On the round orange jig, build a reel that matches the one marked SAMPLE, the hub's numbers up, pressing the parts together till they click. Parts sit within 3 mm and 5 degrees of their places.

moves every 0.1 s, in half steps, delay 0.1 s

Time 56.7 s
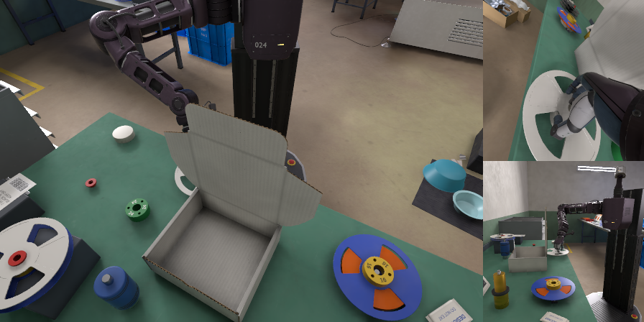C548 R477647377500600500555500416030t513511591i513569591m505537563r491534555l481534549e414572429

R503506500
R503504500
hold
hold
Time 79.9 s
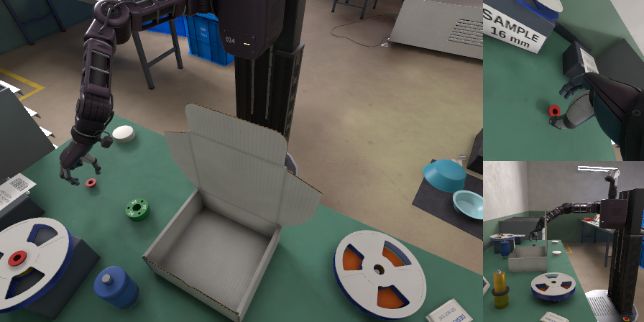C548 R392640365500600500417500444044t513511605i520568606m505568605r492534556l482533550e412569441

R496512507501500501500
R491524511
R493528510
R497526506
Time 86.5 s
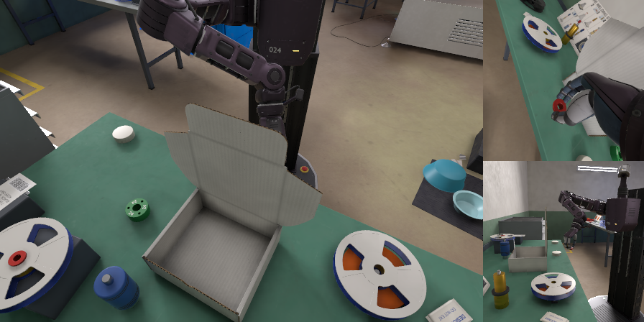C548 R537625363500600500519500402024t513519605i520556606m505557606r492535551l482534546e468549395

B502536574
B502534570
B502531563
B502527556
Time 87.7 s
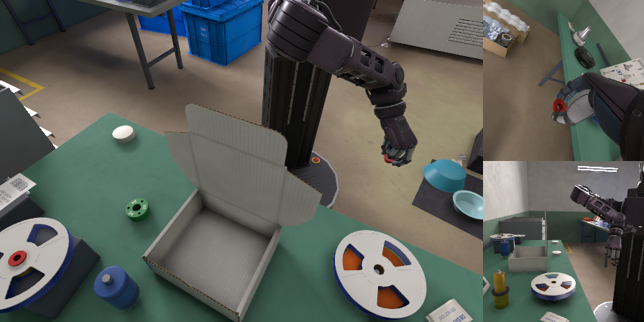C548 R594625366500600499548499412024t513519605i520556606m505557606r492535551l482534546e524549375

R479500443500518497500
R473500421499526496500
R467500410497528494500
R464500407497530494500
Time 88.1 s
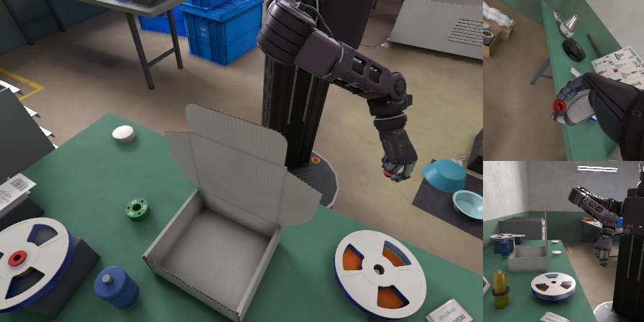C548 R589625350503600499532498405024t513519605i520556606m505557606r492535551l482534546e519551375

R464504407497530494500
R465506404497530494500
R466508406497530494500e503514497
R466510408497530494500
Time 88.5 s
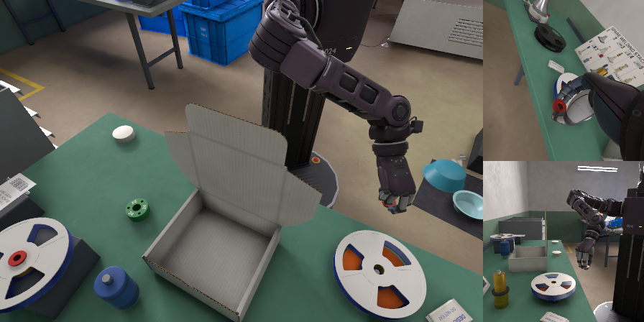C548 R580627327508600497507496400024t513519605i520556606m505557606r492535551l482534546e517555375

R466512408496530496500
R466516408496530496500
R469518411497528494500
R473518421497526494500
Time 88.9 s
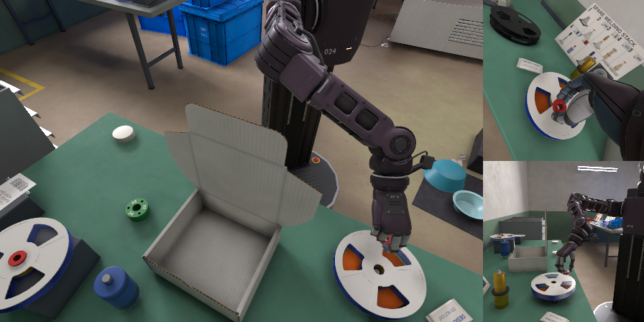C548 R572631307510599494486495401024t513519605i520556606m505557606r492535551l482534546e521561373

R480522447496518496500
R491522473496510498500
R499514493
R503504500
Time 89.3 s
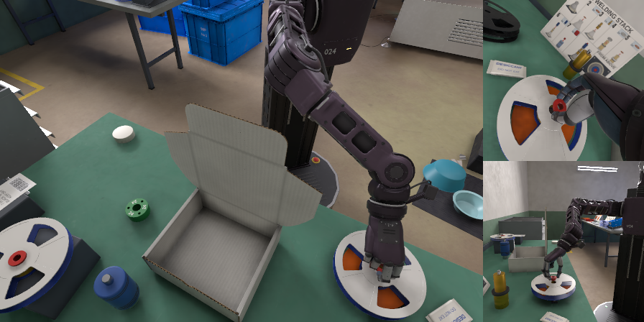C548 R570635301511599492479494402024t513519605i520556606m505557606r492535551l482534546e525566372

hold
hold
R503498503503500494500
R503498503507498490500
R501500501506498492500
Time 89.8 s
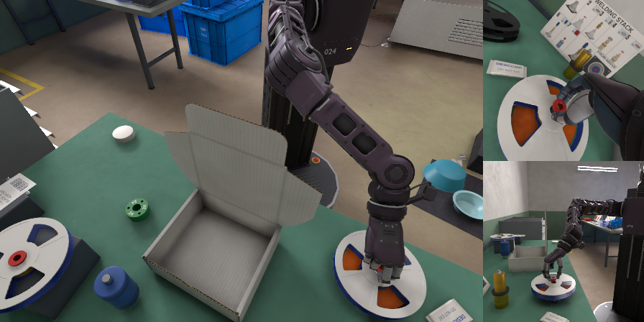C548 R570635301514599493479496402024t513519605i520556606m505557606r492535551l482534546e524567372

R501502501
R503504503
R503506503
R500504503
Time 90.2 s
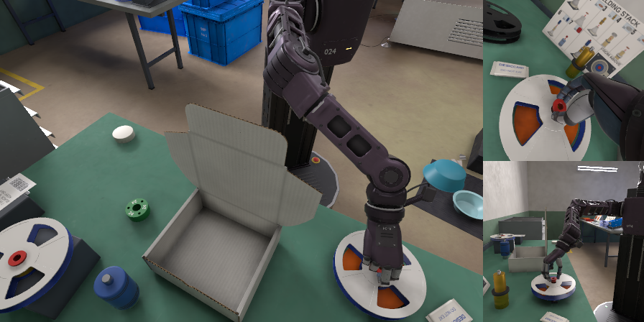C548 R571636301516599495480499402024t513519605i520556606m505557606r492535551l482534546e524568372

R497502503
hold
R500500503500500503500
R503502503503500511500
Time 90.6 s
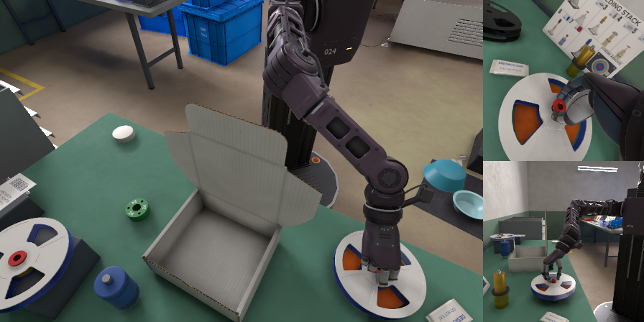C548 R570636301516599495480498402024t513519605i520556606m505557606r492535551l482534546e524568372

R507502502504500521500
R507502502504500521500
R506502500504502516500
R503500500501500510500t501506499i499496499m500496498
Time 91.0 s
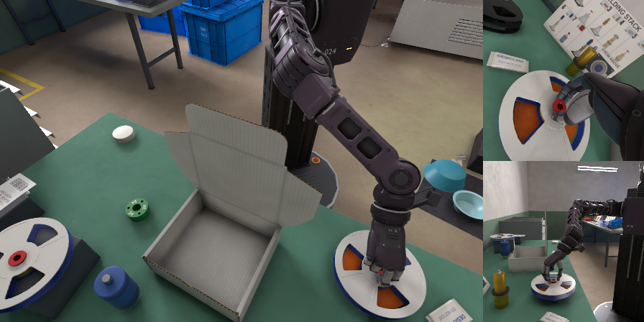C548 R571637301502600498480499402024t513519605i520556606m505557606r492535551l482534546e531569372

hold
R500498503500500500500
hold
hold
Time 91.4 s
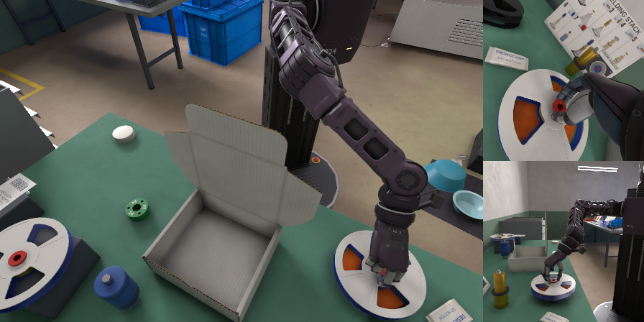C548 R571637301501600499480499402024t513519605i520555606m505556605r492535551l482534546e532569372

Rt500505499i500498499m500498499
Rt500502500i500499500m500499500
Rt500499500i500501500m500501500
Rt500497500i500503500m500503500
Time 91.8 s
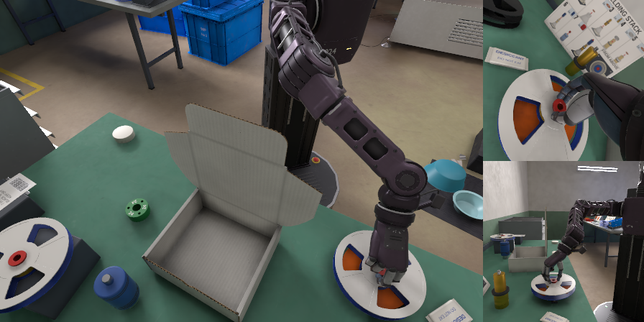C548 R571637301501600499480499402025t513518605i520556606m505557605r492535551l482534546e532569372

Rt500495500i500505500m500505500
Rt500495500i500508500m500506500r500500502l500500501
Rt500498499m500504500
Rt500501499i500503499l500500502
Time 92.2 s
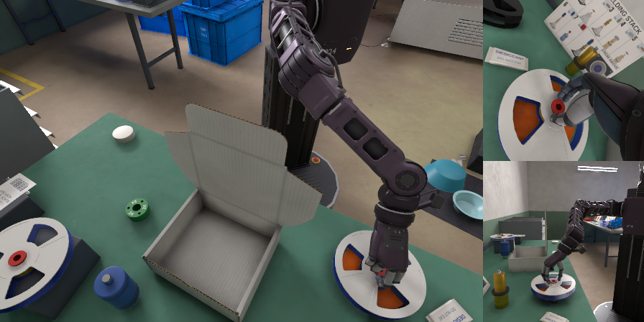C548 R571637301501600499480499402037t513514605i520563606m505563605r492534552l482534547e532569372

Rr500500502
hold
Rl500500501
R501494504r500500501
R501490504l500500501
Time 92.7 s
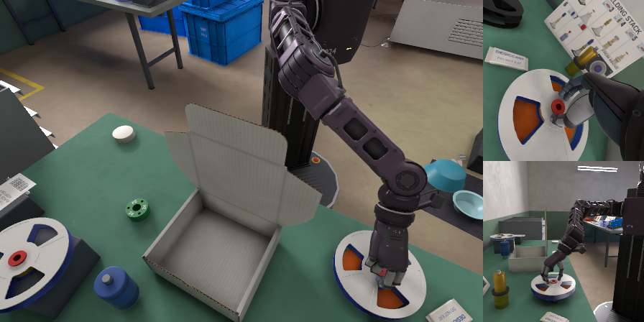C548 R571637301501600499480499402036t513515604i520564605m505563605r492534554l482534549e532568372

R500486503501500501500r500499501l501499501
R499486501503500503500
hold
hold
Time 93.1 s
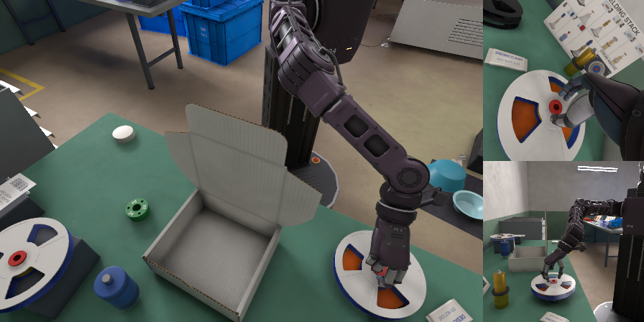C548 R570635301500600500480500402036t513515604i520564605m505563605r492534555l482533550e532567372

hold
Rt500511500i500489500m500488500
hold
R501504501t500511500i500489500
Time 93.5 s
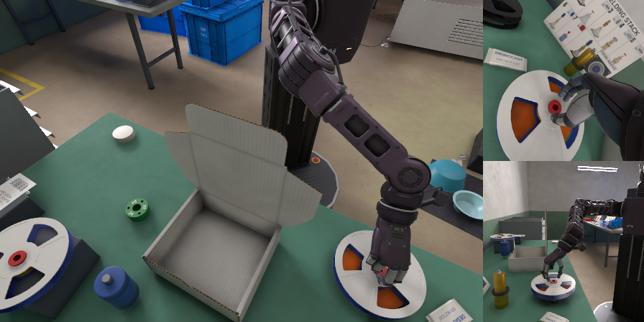C548 R570635301500600500480500402017t513524604i520554605m505553605r492534555l482533550e532567372

R501510501t500508498i499496499m500496498r500500499
R503512503t499501500i500498500m500499500r499500500
R501510501t500502499i499498499m500498499
R501514501t500503499i500497499m500497499r500500499l500500499
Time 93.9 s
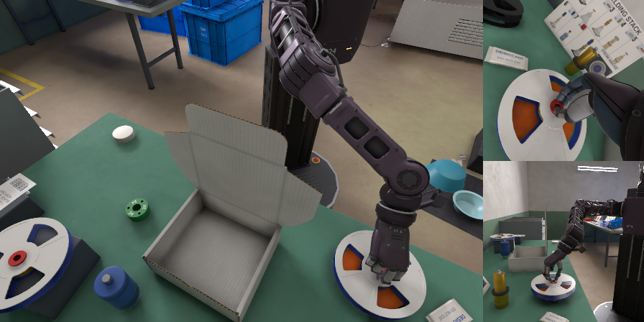C548 R570636301500600500480499402011t513528603i520552605m505551604r491533555l482533550e532569372

R501518501t501505499i499496499m500497499r500501498
R500520503t501506498m500497499l500500498
R500522503t501507498i499496499r500501498
Rt501508498i499495499m500498500r500500498l500501498
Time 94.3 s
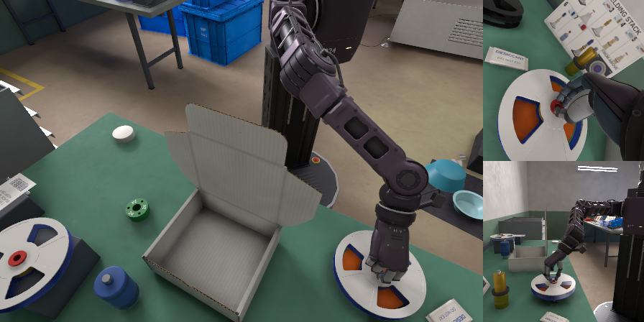C548 R571637301500600499480499402009t512529603i520552605m505547603r491534553l482533548e533569372

Rt501509498i499494499m500498500
R500514500t501509497i499493498
R500506503t501509497m500498499r500500499
R500498506t501505498i499494498m500498499r500501498l500500499
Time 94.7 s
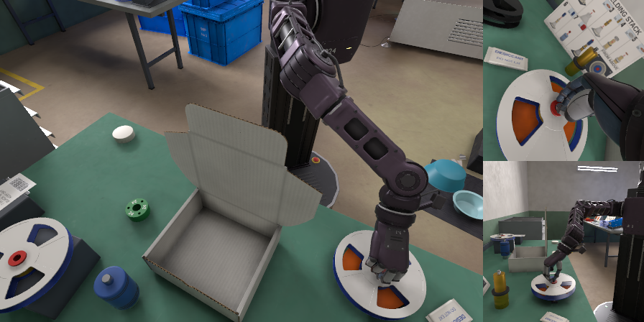C548 R570637301500600499480499402000t514538600i519550604m505545603r492534551l482534547e532569372

R500490506t501504499l500500498
Rt499489505i501501501m500506503r500500502l500500502
hold
R501496504i501502501m500505502
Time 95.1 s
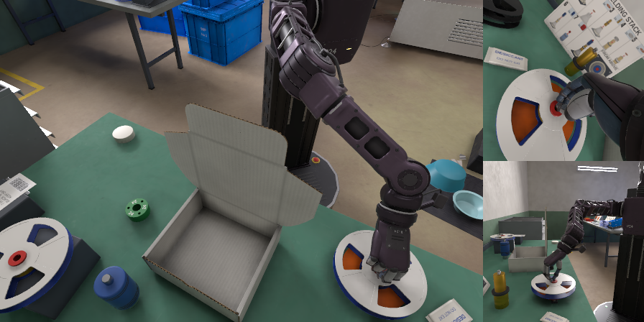C548 R570636301500600500480500402008t513530604i520551605m505550605r492534553l482534548e532568372

Rr500500502
Rt500499500l500500501
Rr500500502
Ri500499500
R501490501t500489500i500510500m500511500
R501476501t500477500i500522500m500523500r500499501
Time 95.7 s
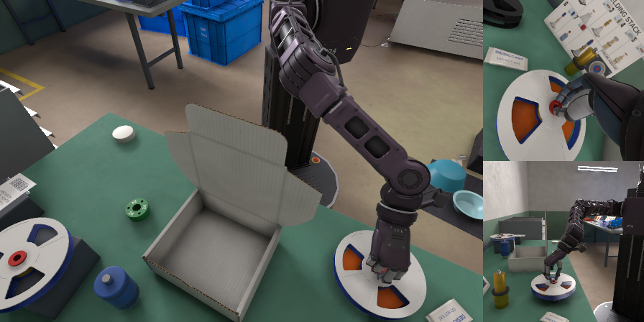C548 R570635301500600500480500402014t513526605i520553606m505552605r492534555l481534549e532568372

R504456513t500476500i500524500m500524500
R506438533l501499501
R510428551
R514434570
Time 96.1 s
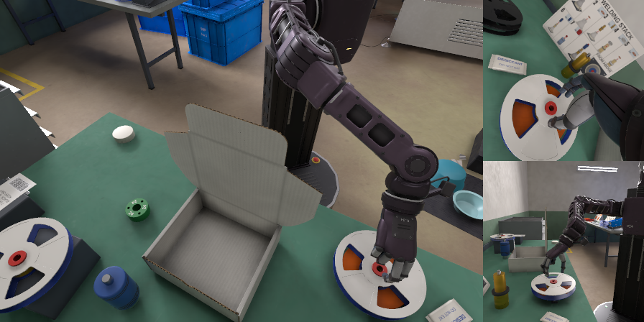C548 R572623307500600499480499402060t513503605i520576606m505576605r492533556l482533550e527558373

R515442577
R516444578
R515452568
R510466548
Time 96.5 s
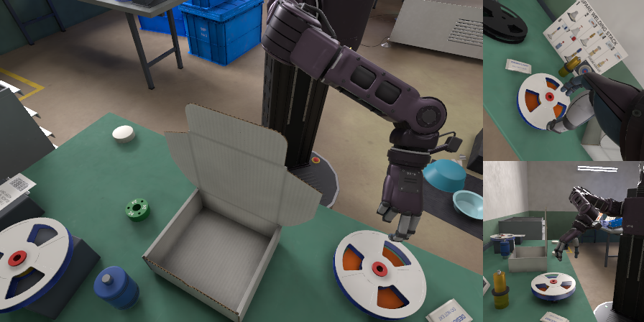C548 R575612322500600499480499402062t513502605i520576606m505576605r492533556l482533550e521547376

R506482527
R504494513
hold
hold
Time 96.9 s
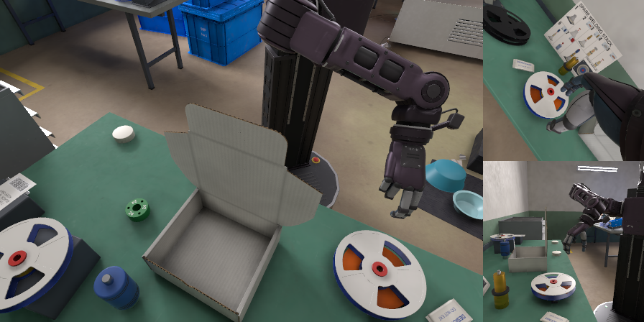C548 R575610326500600500480500402062t513502605i520576606m505576605r492533556l482533550e520546376

hold
hold
hold
hold
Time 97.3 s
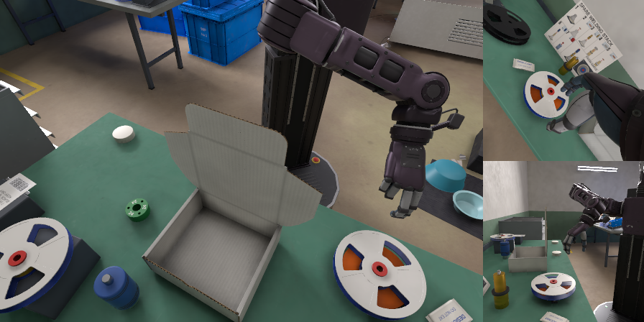C548 R575610326500600500480500402062t513502605i520576606m505576605r492533556l482533550e520546376

hold
hold
hold
